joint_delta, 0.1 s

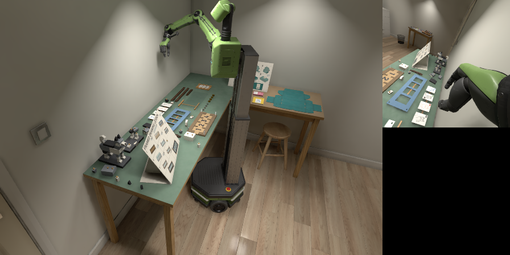R joints -35 123 76 68 87, 472 -398 457, -9 20 -98, 49 86 13, 20, tips 15 22 124, 15 71 126, 6 43 74, -10 40 66. Torso joints 864. Base. Camera 307 1567 1072, -2 -82 -57, -100 2 2

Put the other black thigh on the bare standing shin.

R500500499501500499t500500500i500500500m500500500r500500500 T474 B500500500
